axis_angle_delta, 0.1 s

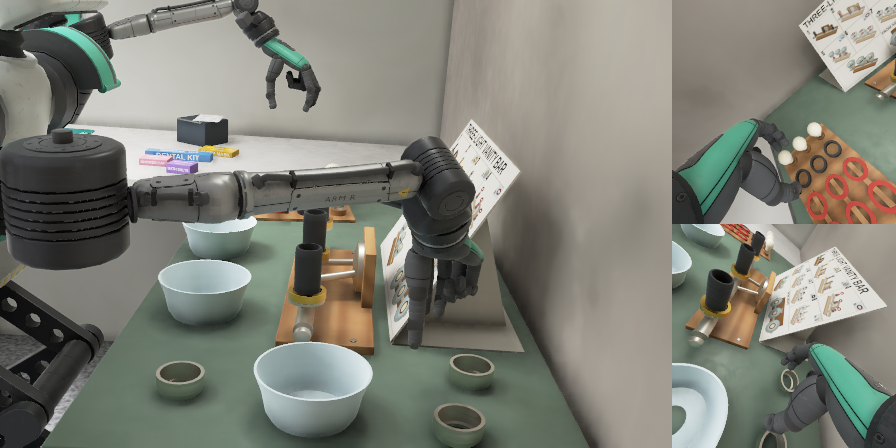R 644 -168 101, 0 0 -100, 30 95 0, 77, tips 15 1 124, 24 93 125, 7 93 125, -10 40 66, -22 39 59. L 422 606 227, 0 0 -100, -100 6 0, 55, tips 15 -11 124, 23 -82 125, 7 -81 125, -10 -40 66, -21 -39 59. Base. Camera 534 -945 457, 0 95 -30, 100 2 6

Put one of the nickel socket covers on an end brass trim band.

right position: 2.3 -4.7 -1.7; rotation: 0.00 -0.05 -1.00 9.5; thumb: 0.0 0.0 0.0; index: 0.0 0.0 0.0; middle: 0.0 0.0 0.0; ring: 0.0 0.0 0.0; little: 0.0 0.0 0.0
left position: 0.0 0.0 0.0; gripper: 5.6; thumb: 0.0 0.0 0.0; index: 0.0 0.0 0.0; middle: 0.0 0.0 0.0; ring: 0.0 0.0 0.0; little: 0.0 0.0 -0.1
base: 0.0 0.0 0.0
